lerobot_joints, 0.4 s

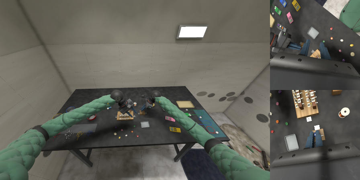R joints 33 30 -42 100 -112 84 -49, 737 -69 71, -3 52 -85, 100 5 0, 7. L joints 44 40 -58 122 -106 77 -83, 597 16 181, -6 -53 -84, -50 75 -44, 34. Torso joints 779. Camera 150 1 771, 79 0 -61, 1 -100 0
{"right_j1.pos": 32.7, "right_j2.pos": 29.6, "right_j3.pos": -41.5, "right_j4.pos": 99.6, "right_j5.pos": -112.4, "right_j6.pos": 83.7, "right_j7.pos": -49.3, "right_grip.pos": 6, "left_j1.pos": 43.8, "left_j2.pos": 39.7, "left_j3.pos": -58.2, "left_j4.pos": 121.7, "left_j5.pos": -105.7, "left_j6.pos": 76.6, "left_j7.pos": -82.9, "left_grip.pos": 31, "t1.pos": 778.9}

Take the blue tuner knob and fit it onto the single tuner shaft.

{"right_j1.pos": 32.5, "right_j2.pos": 29.5, "right_j3.pos": -41.7, "right_j4.pos": 99.0, "right_j5.pos": -112.5, "right_j6.pos": 83.3, "right_j7.pos": -49.7, "right_grip.pos": 6, "left_j1.pos": 43.8, "left_j2.pos": 39.7, "left_j3.pos": -58.3, "left_j4.pos": 121.5, "left_j5.pos": -105.6, "left_j6.pos": 76.6, "left_j7.pos": -83.0, "left_grip.pos": 31, "t1.pos": 778.7}
